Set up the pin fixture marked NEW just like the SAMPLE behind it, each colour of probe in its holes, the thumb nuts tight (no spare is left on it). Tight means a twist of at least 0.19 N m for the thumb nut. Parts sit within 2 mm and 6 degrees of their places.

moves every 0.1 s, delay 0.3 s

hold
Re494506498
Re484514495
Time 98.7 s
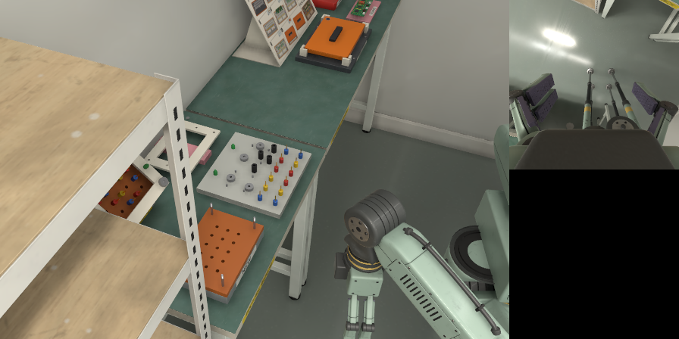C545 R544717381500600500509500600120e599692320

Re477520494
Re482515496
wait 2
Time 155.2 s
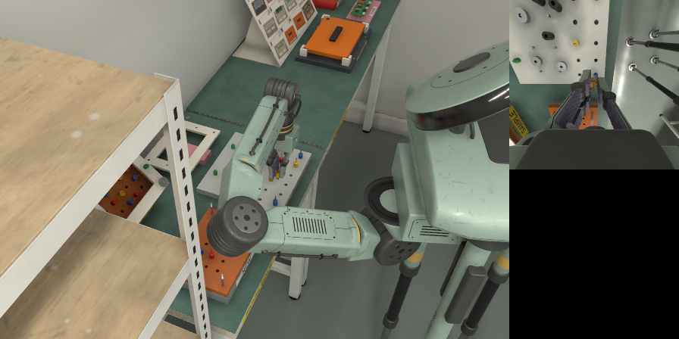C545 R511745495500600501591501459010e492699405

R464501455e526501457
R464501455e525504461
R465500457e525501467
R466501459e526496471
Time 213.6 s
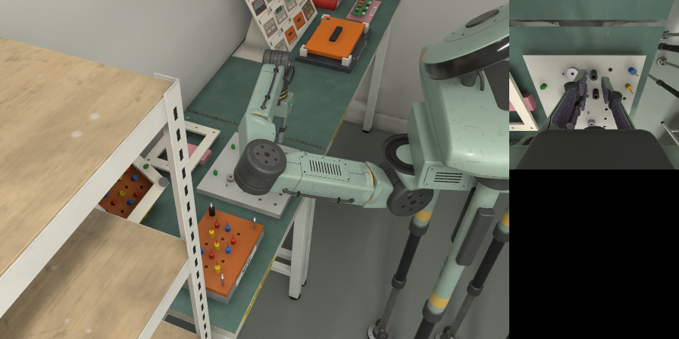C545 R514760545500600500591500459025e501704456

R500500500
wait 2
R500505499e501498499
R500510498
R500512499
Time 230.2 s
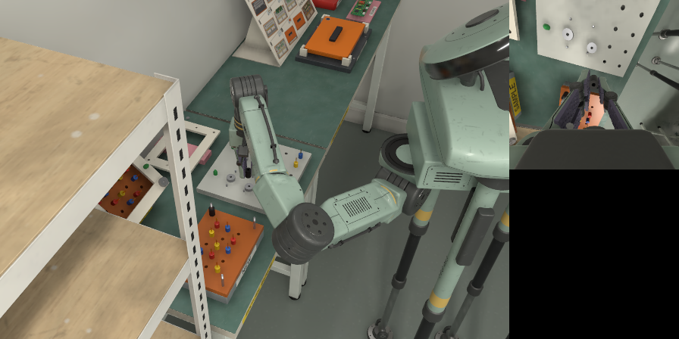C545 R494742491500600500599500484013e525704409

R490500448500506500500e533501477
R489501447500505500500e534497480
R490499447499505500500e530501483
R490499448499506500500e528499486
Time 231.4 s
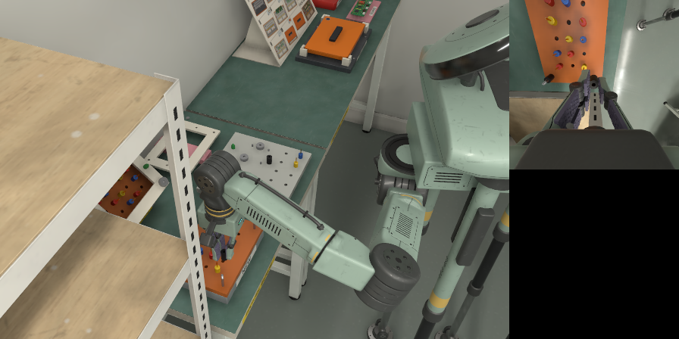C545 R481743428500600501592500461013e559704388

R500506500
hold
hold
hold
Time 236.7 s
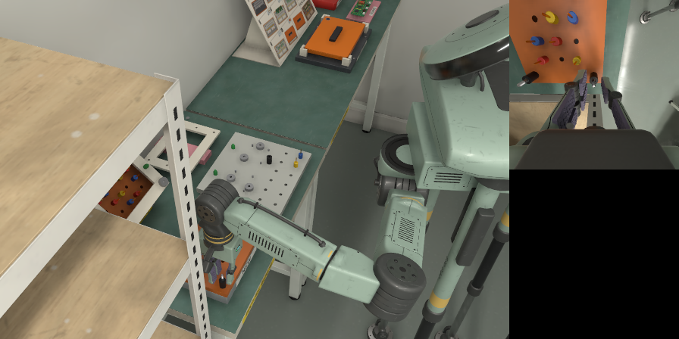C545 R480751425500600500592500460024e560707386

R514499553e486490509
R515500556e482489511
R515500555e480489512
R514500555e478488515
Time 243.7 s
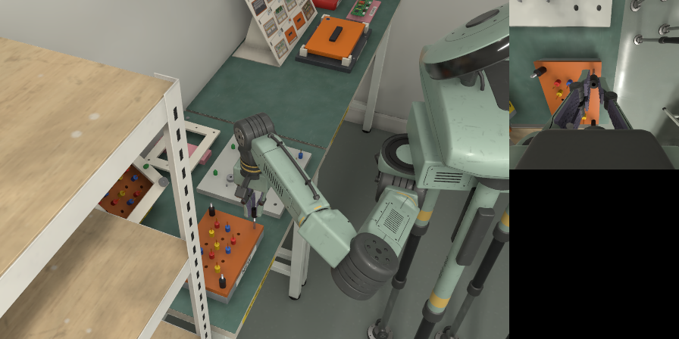C545 R499747466500600500591500460013e548703392

hold
R499503499
R499504499
R500506500
R501506500
R500506500
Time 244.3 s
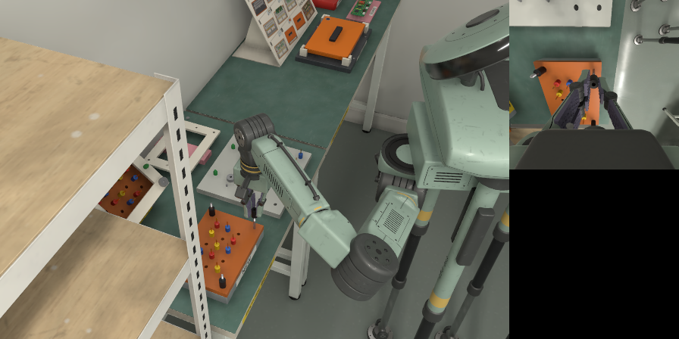C545 R498748466500600500591500460013e548704392

R499505499
R499505499
R500504499
R500503500
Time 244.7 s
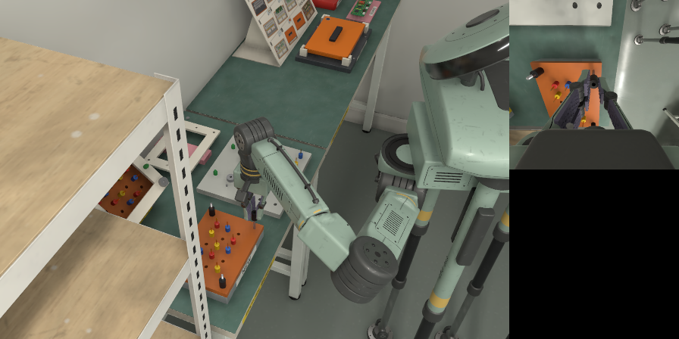C545 R498751466500600500592500460013e548705392

R500502501
hold
R499501501
hold
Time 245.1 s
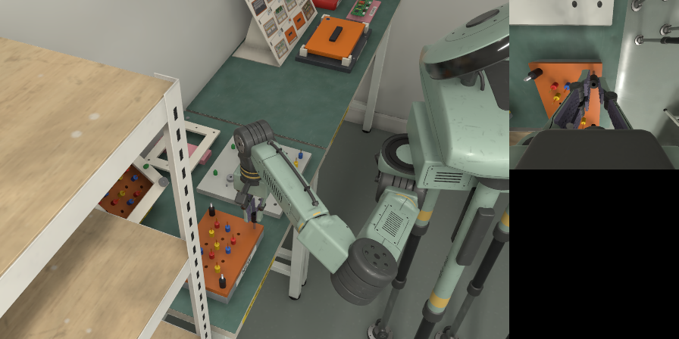C545 R498752466500600500592500460013e548706392

R501502500
hold
hold
R500503500
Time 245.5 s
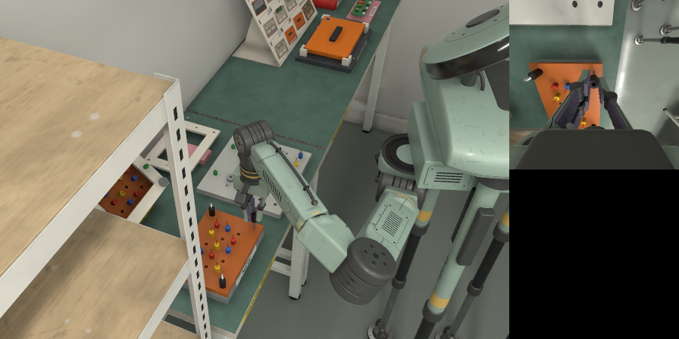C545 R498752466500600500592500460013e547706392

R500503500
R500505500
R500505500
R500505500
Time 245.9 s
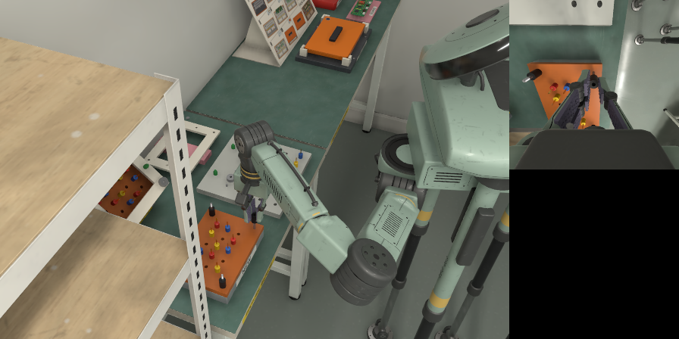C545 R499753466500600500592500460013e547706391

R499504500e501498500
R500505500
R500505500
R500505500
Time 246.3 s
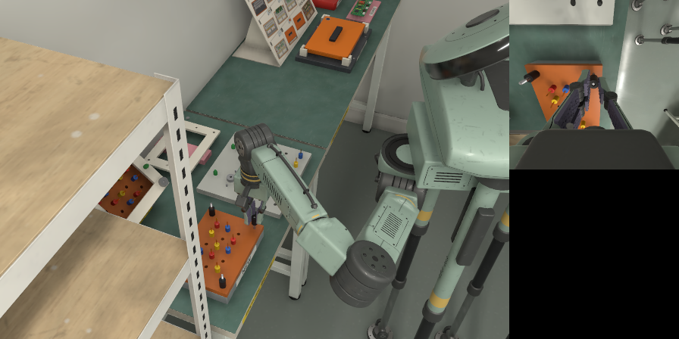C545 R499755466500600500591500460013e547707391

R500505500
R500505500
R500505500
R500505500
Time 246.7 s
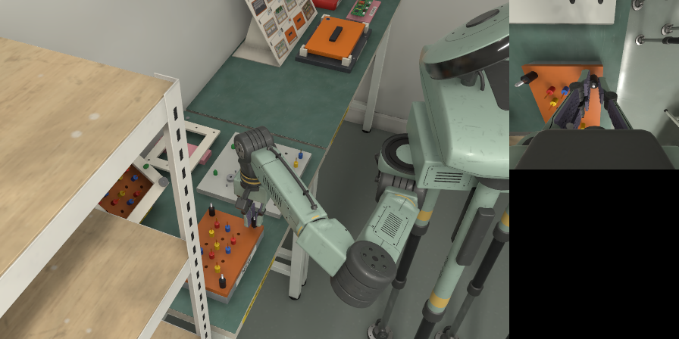C545 R498757466500600500592500460013e547708391

R500505500
R500504500
hold
hold
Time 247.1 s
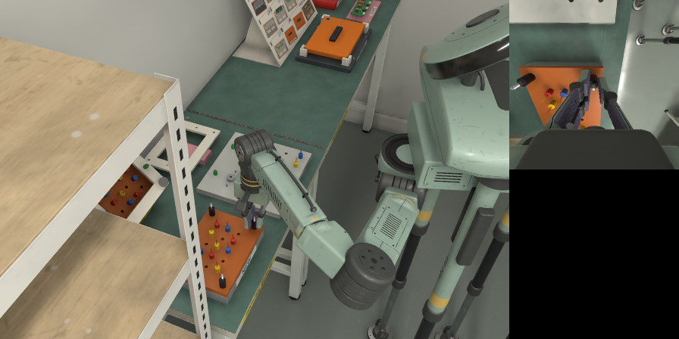C545 R498759466500600500591500460013e547709391

hold
R500500500500500500511
hold
hold
hold
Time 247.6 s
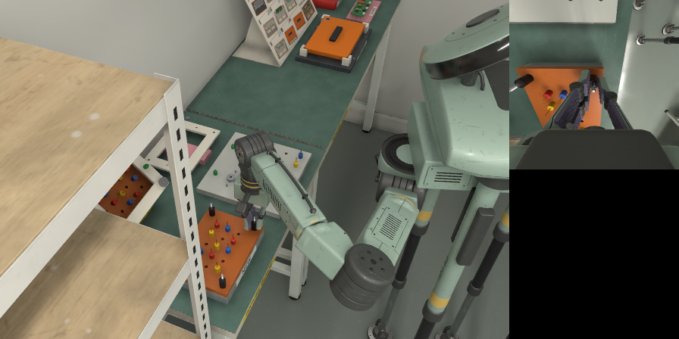C545 R499760466500600500591500460013e547709391

hold
hold
R500497500
R500490500
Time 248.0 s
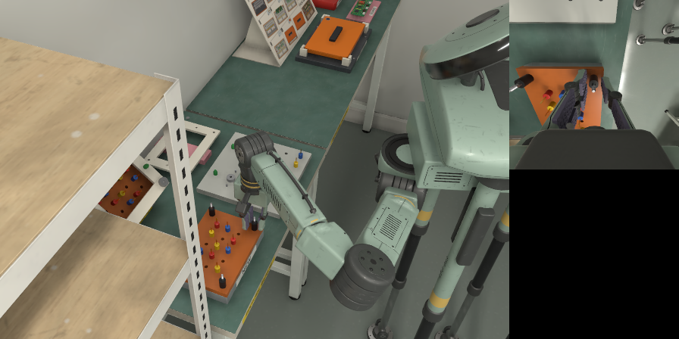C545 R499760466500600500591500460024e547709391

R499479501
R498467504e498482507
R492468515e487478515
R484479531e471480524
R477491545500500500520e459484532
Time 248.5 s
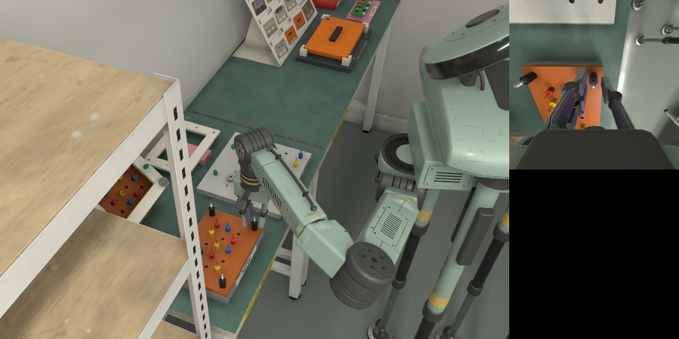C545 R498754467500600500591500460024e547705392

R475498550500500500500e457487537
R475500550e459490540
R474501551e461493542
R473501551e464495543
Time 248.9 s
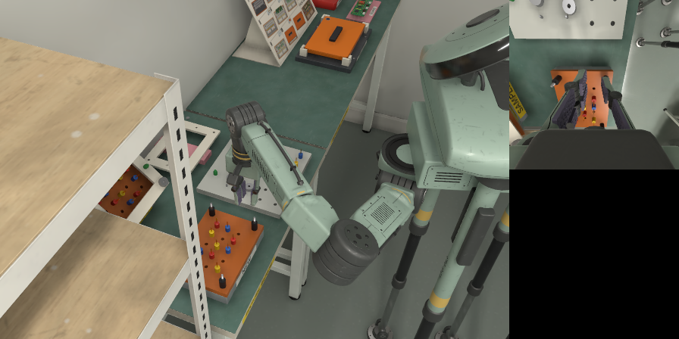C545 R491746480500600500591500460027e533698404

R474501550e467497545
R474500550e470498546
R474500550e473500547
R474500550e476502548
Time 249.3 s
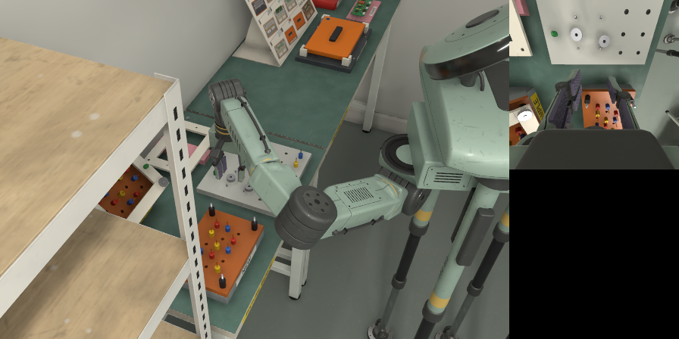C545 R481746502501600500591499460044e517696423

R474501551e478503552
R474502550e481505552
R475502547e485506551
R478508540500501501500e489508544
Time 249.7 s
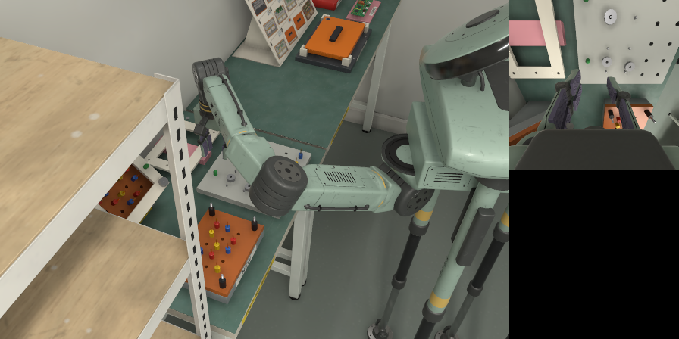C545 R470746522501600500591499460044e507696444

R484518530
R489527519
R494531508
R498529502
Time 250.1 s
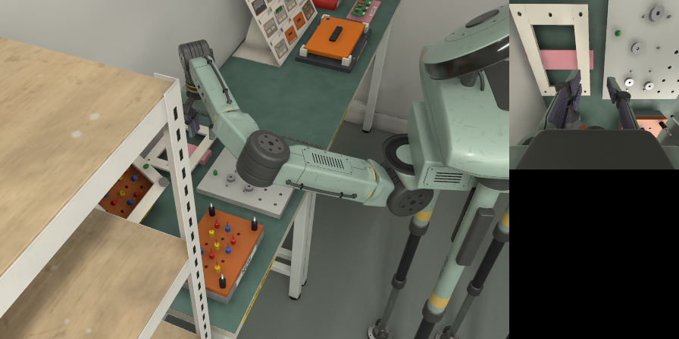C545 R461748541501600499591499459044e502699463

R500521500e498507496
R500511500
R500504500
hold
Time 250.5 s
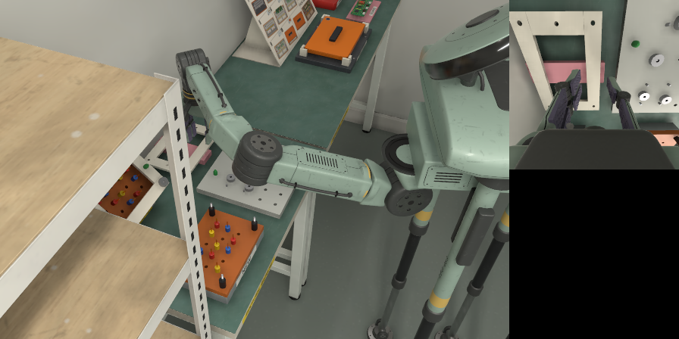C545 R459759544500600500591500459044e500705464

hold
hold
hold
R499504499
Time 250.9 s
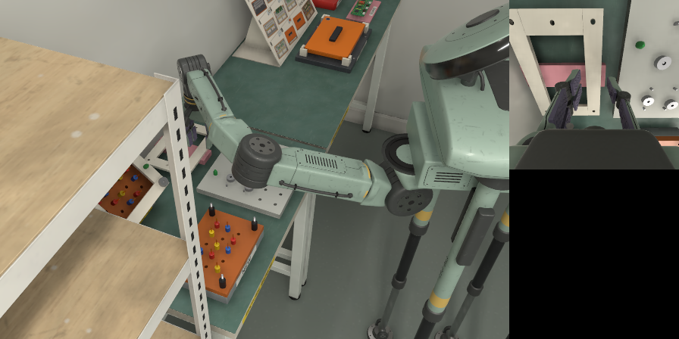C545 R459761544500600500591500459044e500705464

R498508498
R498513498
R499516498
R499514499
R499509499
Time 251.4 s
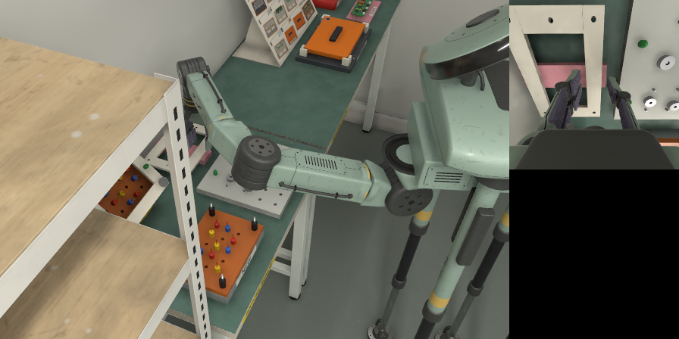C545 R459764544500600500591500459044e499707463

R500504500
hold
hold
R500500500500500500460
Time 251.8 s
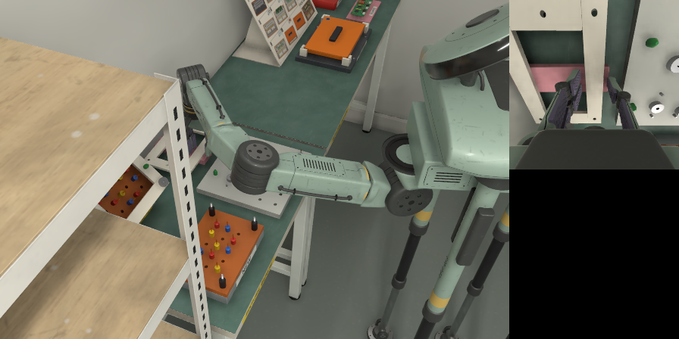C545 R458768543500600500591500459044e499709463

R500500500500500500460
R500500500500500500460
R500500500500500500460
hold
hold
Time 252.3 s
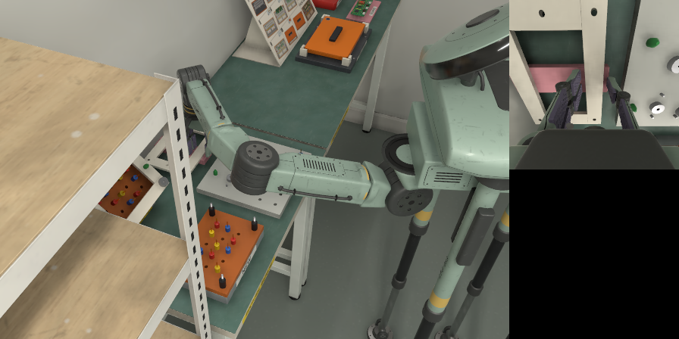C545 R458768543500600500591500459038e499709463

hold
hold
hold
hold
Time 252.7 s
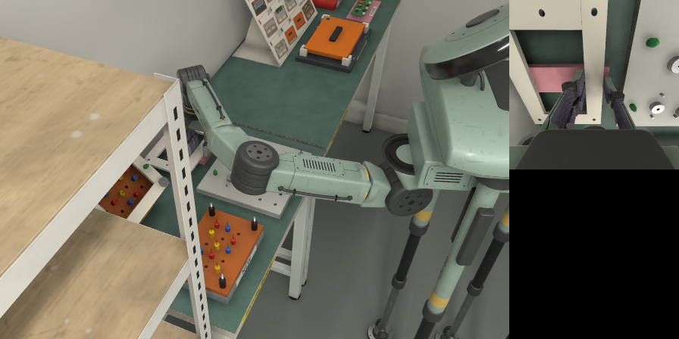C545 R458768543500600500591500459030e499709463

R500494501
R500487501e502492502
R500477500e504486501
R501469499e505484500
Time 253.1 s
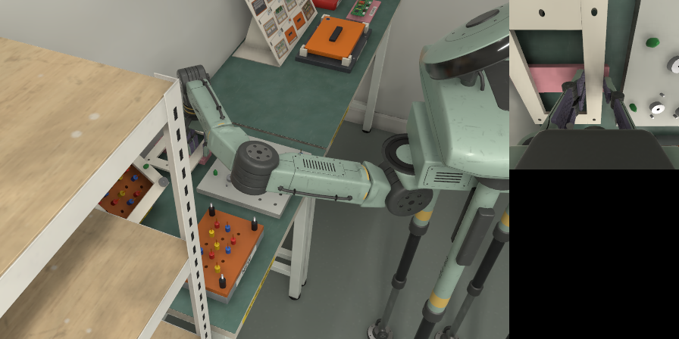C545 R458768543500600500591500459029e499709463

R506463496e506482497
R514463492e508481490
R528473483e510482475
R540485476
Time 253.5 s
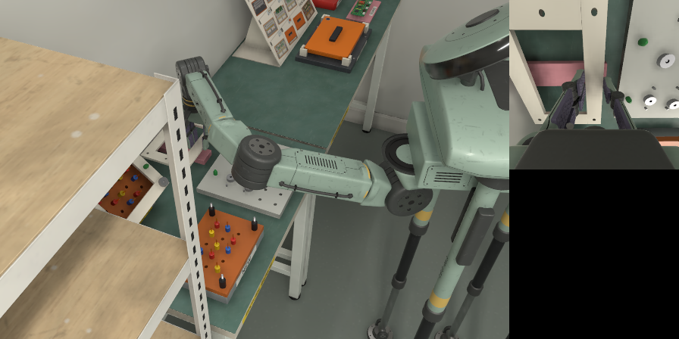C545 R459758543500600500591500459029e500703463

R546493472e508501458
R547495472
R547496472500500499500
R548495471
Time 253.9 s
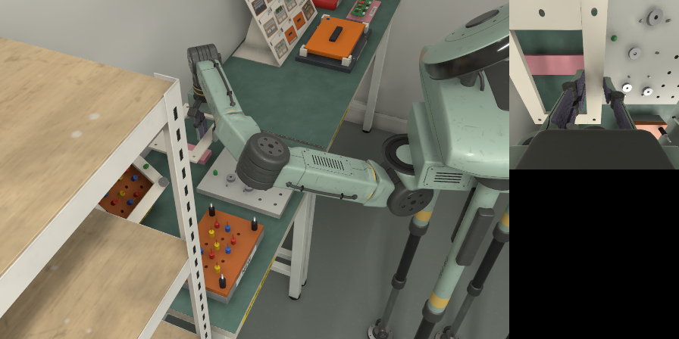C545 R472749536499600500591501459029e504698450

R546495468e518495462
R541495463e522495460
R532496457e525500456
R522497451e527507455
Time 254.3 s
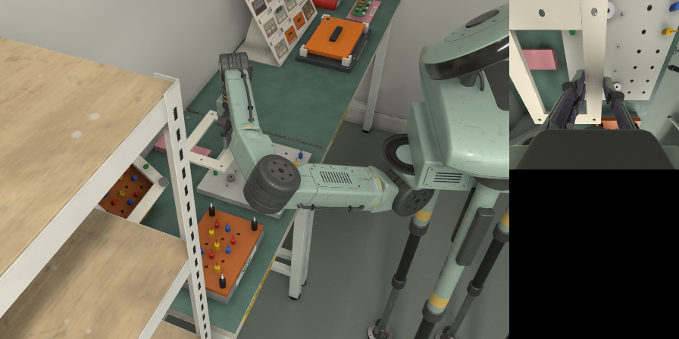C545 R491747524499600500591501459029e510698434

R509498448e529511455
R499499446e535507456
R491499444500500500500e537508459
R488499445e534513464
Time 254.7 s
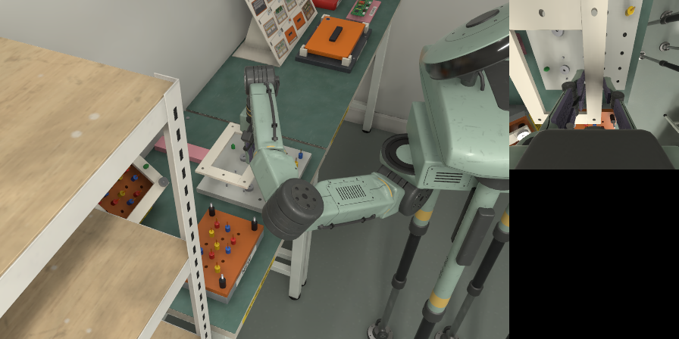C545 R503745505499600500591501459029e521699415

R486500446e531516469
R485500445e533513472
R486500446499499501500e534507476
R486500447e538496480
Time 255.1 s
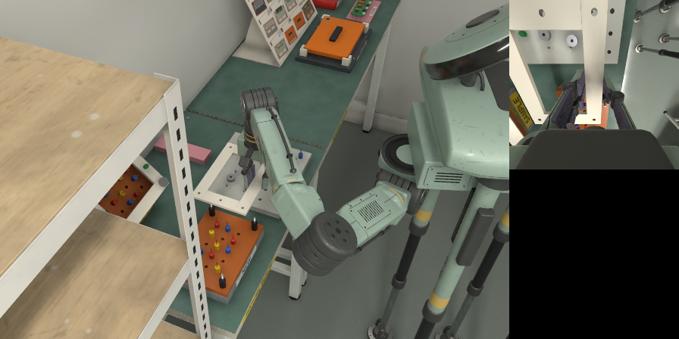C545 R499745482500600501591501459029e536705399

R486500448e537492484
R487500452500500501500e530499487
R490503461e520506490
R493508473e513509492
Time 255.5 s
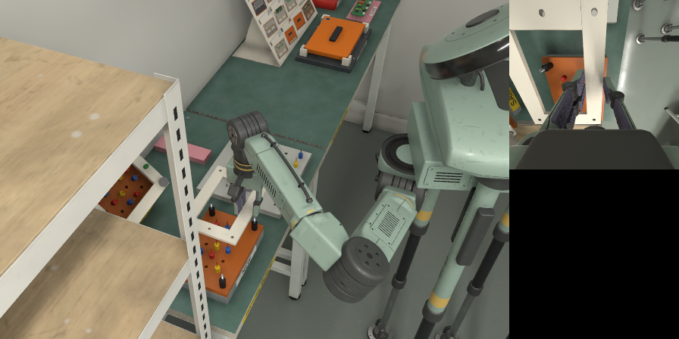C545 R493745460499600500591501459029e550705391

R496510485
R499510495
R500506500
hold
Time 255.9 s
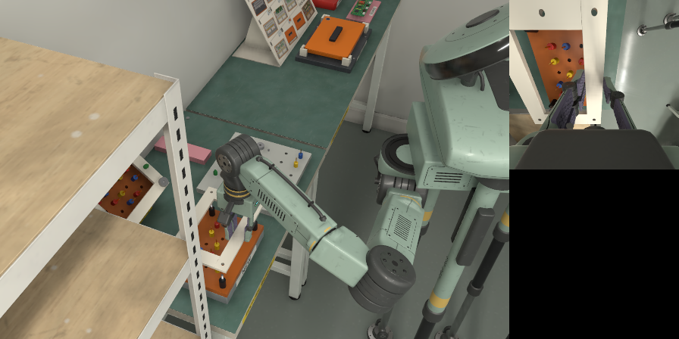C545 R489748446499600501591501459029e556708387

hold
hold
hold
hold
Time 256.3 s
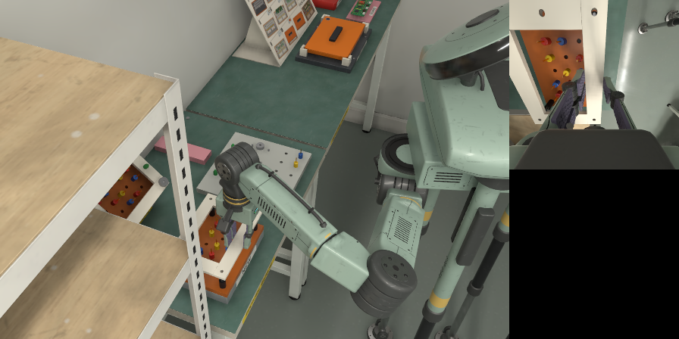C545 R489750445499600500591501459029e556709387

R500500500499500499500
R500502500
R500504500
R500504500
R500504500
R500504500
R500504500
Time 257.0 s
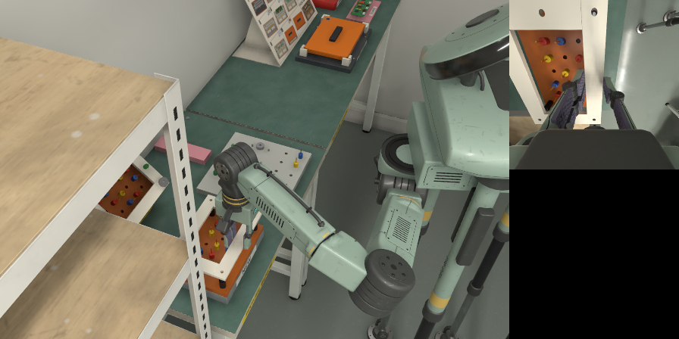C545 R489751445500600499591500459029e555709387

R500503500
hold
hold
hold
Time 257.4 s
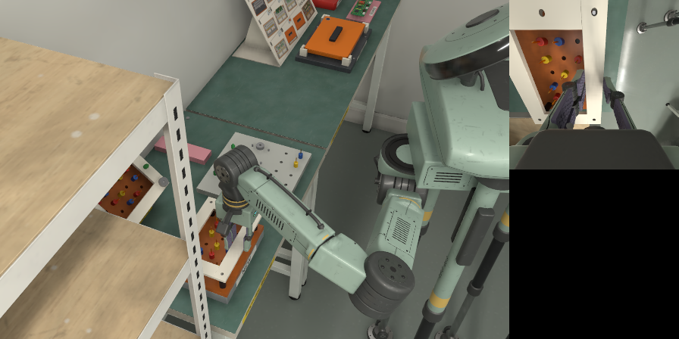C545 R489753445500600499591500459029e555710387

R500500500
R499502499
R499504499
R500503499
R500502500500500500500
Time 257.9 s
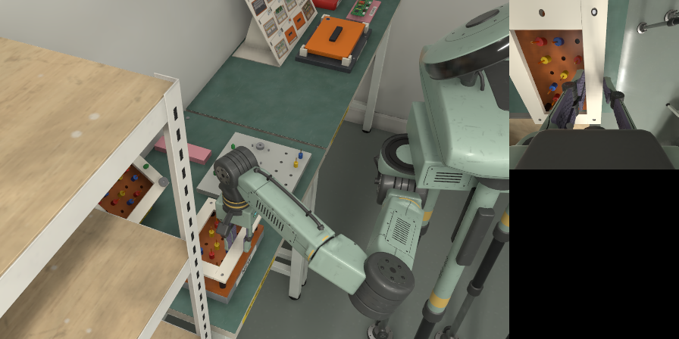C545 R489754445500600499591500459029e555710387

R501501501
R500501502
R499501501
R499500500
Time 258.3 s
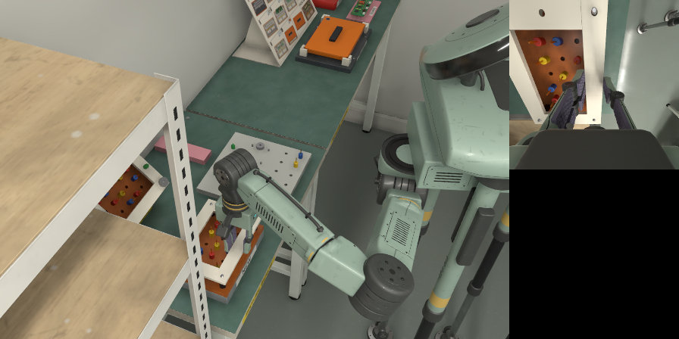C545 R489755445500600500591500459029e555711387

R501500499
hold
hold
R499501500
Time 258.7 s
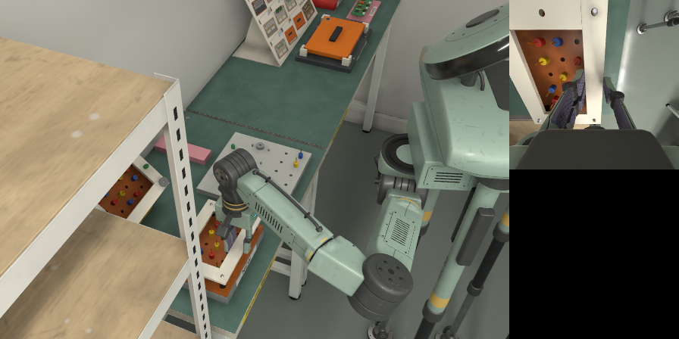C545 R489755445500600499591500459029e555711387

R499502500
R500503500
R500503500e501499500
R500503500e501499500
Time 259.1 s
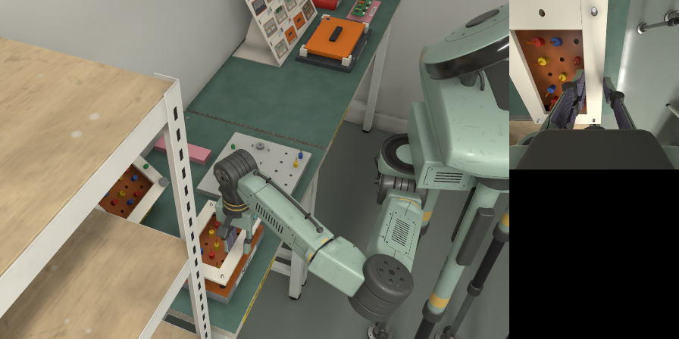C545 R489756445500600499591500459029e555712387

Re501499500
hold
hold
R500501500500500500510
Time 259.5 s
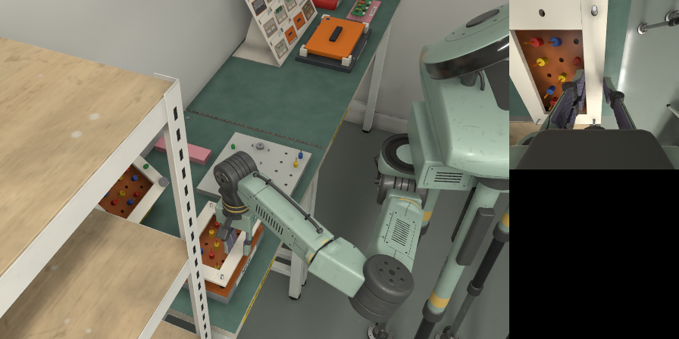C545 R489757445500600500591500459029e555712386

R500501500500500500507
hold
hold
R500496500
R500490500
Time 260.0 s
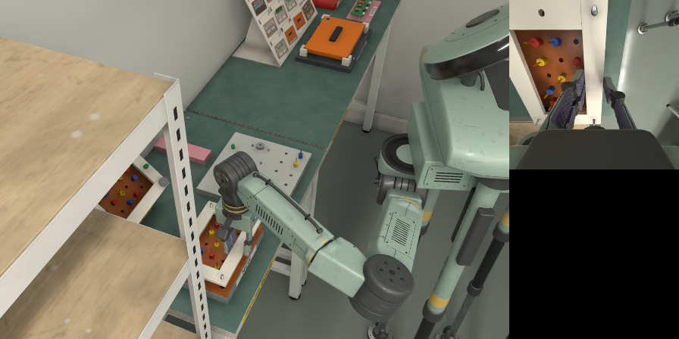C545 R489757445500600500591500459037e555712386

R500481503
R498471508
R495472519e485480512
R491483535e474482517
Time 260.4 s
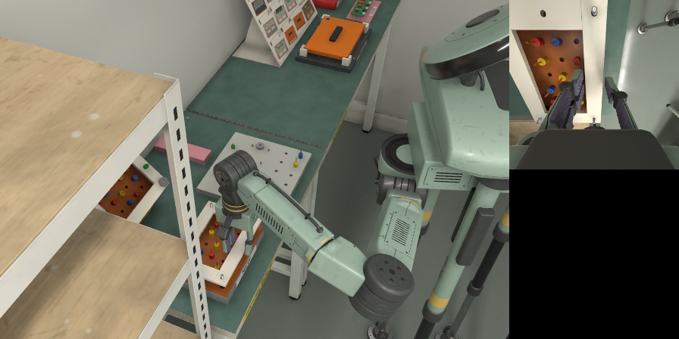C545 R489754445500600500591500459037e555710387

R489494547500500500485e466485522
R487499553e462487526
R487500552500500500500e462489528
R487500551e463490530
